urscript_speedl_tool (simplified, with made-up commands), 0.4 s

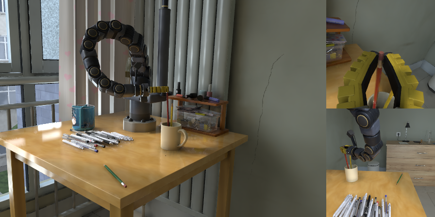R 8 121 1065, 97 -4 24, 23 -14 -96, 5. Camera 347, 1 18 98, 100 -4 0

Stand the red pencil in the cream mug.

speedl(in_tool([-0.103, -0.011, -0.003, 0.00, 0.00, 0.00]), a=5)
rq_move(240)
